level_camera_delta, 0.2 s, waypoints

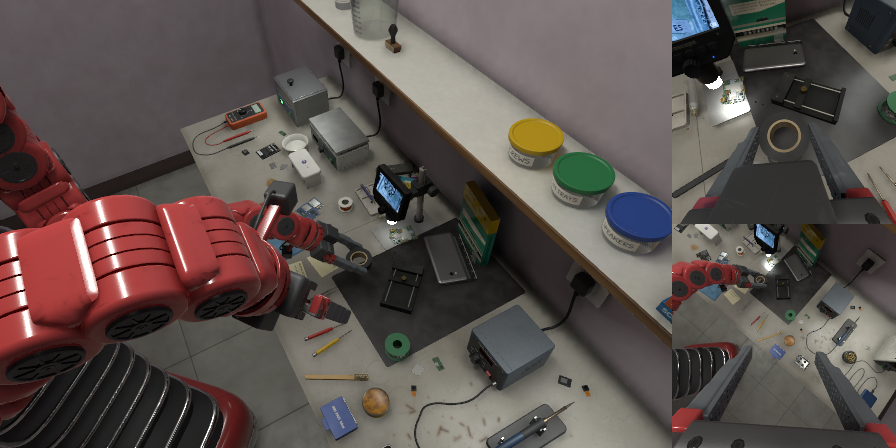R -74 485 292, 21 91 37, 89 -1 -46, 80. L -21 897 649, 69 72 8, 12 -1 -99, 60. Camera 975, -6 76 64, 100 8 0

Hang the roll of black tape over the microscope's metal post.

R500500500500500500500 L499447532500495502490
